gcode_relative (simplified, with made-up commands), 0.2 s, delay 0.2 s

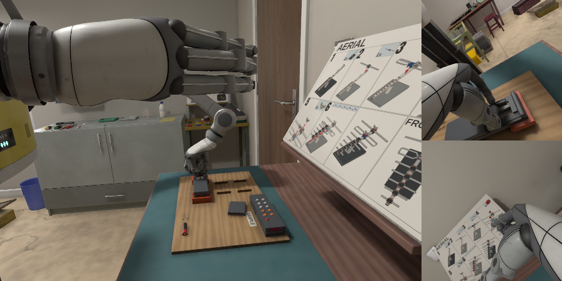R 504 -326 425, 67 73 -14, 74 -68 1, 104, tips 9 -10 133, 25 112 135, 7 113 135, -11 113 131. L 576 225 57, 0 5 -100, 100 -5 -1, 0, tips 18 -41 123, 20 -61 124, 7 -48 68, -11 -46 61. Base. Camera 448 -627 410, 21 95 -25, 97 -23 -6

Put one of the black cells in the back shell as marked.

T2 G91 G1 X0.3 Y1.3 Z-1.7 A0.6 B0.1 C0.0 S0.0
